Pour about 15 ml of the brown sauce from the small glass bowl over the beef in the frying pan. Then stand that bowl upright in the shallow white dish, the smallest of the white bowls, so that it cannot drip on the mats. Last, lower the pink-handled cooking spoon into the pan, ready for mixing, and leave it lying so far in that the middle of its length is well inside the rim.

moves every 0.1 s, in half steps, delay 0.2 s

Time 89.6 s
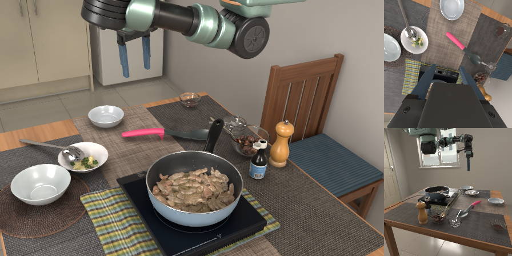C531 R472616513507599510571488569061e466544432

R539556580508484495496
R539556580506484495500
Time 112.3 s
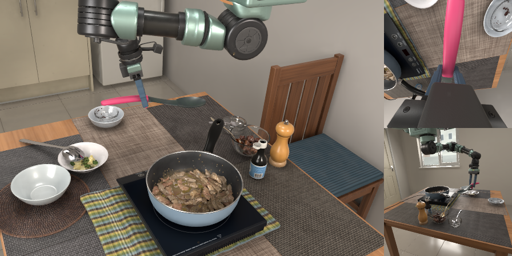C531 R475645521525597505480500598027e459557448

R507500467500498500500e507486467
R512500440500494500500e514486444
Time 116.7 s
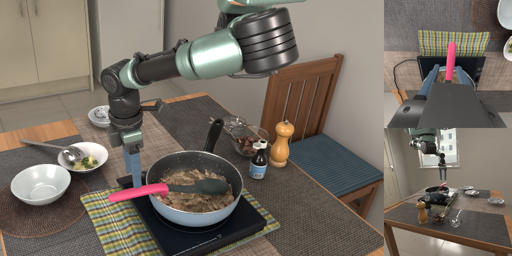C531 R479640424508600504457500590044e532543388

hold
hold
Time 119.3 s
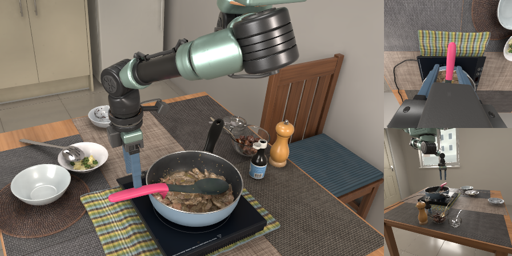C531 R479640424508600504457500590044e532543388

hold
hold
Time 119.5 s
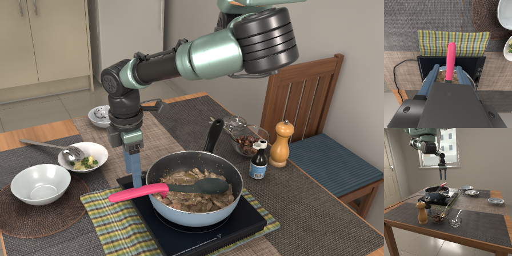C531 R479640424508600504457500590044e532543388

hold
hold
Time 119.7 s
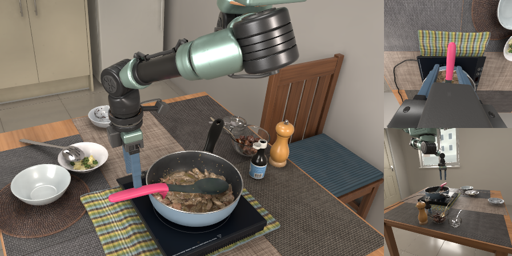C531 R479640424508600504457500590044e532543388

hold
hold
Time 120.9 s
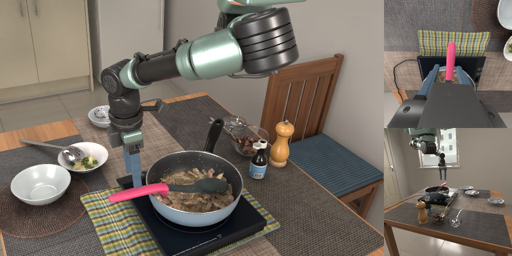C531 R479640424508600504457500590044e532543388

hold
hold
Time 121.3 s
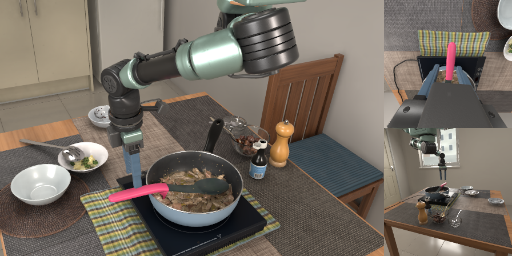C531 R479640424508600504457500590044e532543388

hold
hold
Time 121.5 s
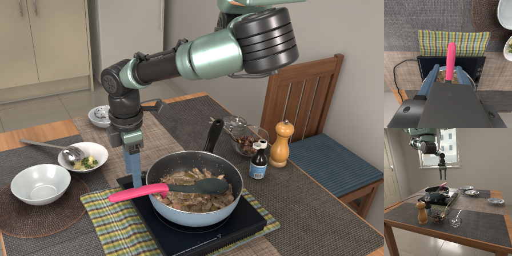C531 R479640424508600504457500590044e532543388

hold
hold
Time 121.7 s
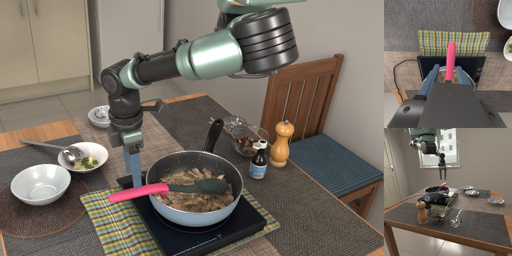C531 R479640424508600504457500590044e532543388

done
